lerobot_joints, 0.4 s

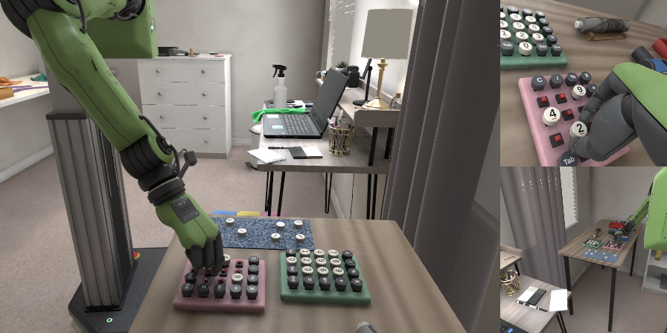R joints -56 83 85 -19 130, 299 -619 37, 11 8 -99, 62 -78 0, 12, tips 15 28 125, 16 65 125, 6 44 67, -10 42 60. Torso joints 729. Base. Camera 336 -1141 434, 7 93 -37, 100 -7 1
{"j1.pos": -56.5, "j2.pos": 83.1, "j3.pos": 84.7, "j4.pos": -18.8, "j5.pos": 130.1, "grip.pos": 12, "thumb_x.pos": 15.3, "thumb_y.pos": 27.7, "thumb_z.pos": 124.5, "index_x.pos": 15.6, "index_y.pos": 65.3, "index_z.pos": 125.1, "middle_x.pos": 6.5, "middle_y.pos": 43.8, "middle_z.pos": 66.6, "ring_x.pos": -10.0, "ring_y.pos": 41.9, "ring_z.pos": 59.8, "t1.pos": 728.9, "forward.pos": 0.0, "left.pos": 0.0, "turn_left.pos": 0.0}

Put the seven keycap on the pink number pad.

{"j1.pos": -58.5, "j2.pos": 85.6, "j3.pos": 88.4, "j4.pos": -26.6, "j5.pos": 131.0, "grip.pos": 16, "thumb_x.pos": 15.3, "thumb_y.pos": 25.3, "thumb_z.pos": 124.6, "index_x.pos": 15.5, "index_y.pos": 66.2, "index_z.pos": 125.1, "middle_x.pos": 6.5, "middle_y.pos": 43.9, "middle_z.pos": 68.6, "ring_x.pos": -10.0, "ring_y.pos": 40.9, "ring_z.pos": 61.8, "t1.pos": 728.9, "forward.pos": 0.0, "left.pos": 0.0, "turn_left.pos": 0.0}
